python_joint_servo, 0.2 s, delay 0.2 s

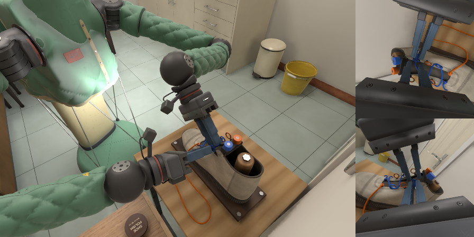R joints 86 60 -93 115 -28 6 -117, 794 -128 156, 48 87 -14, 62 -22 75, 7. L joints 72 23 -65 113 -142 87 -32, 798 -92 163, 70 -26 -66, -63 21 -75, 18. Torso joints 496. Camera 905 -391 582, -40 55 -73, 83 56 -4
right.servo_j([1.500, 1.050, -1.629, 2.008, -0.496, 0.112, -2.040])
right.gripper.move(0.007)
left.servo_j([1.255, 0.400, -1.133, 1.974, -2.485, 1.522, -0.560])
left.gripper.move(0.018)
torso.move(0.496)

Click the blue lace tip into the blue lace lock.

right.servo_j([1.519, 1.160, -1.592, 2.043, -0.495, 0.199, -2.014])
right.gripper.move(0.000)
left.servo_j([1.276, 0.371, -1.053, 2.003, -2.370, 1.498, -0.587])
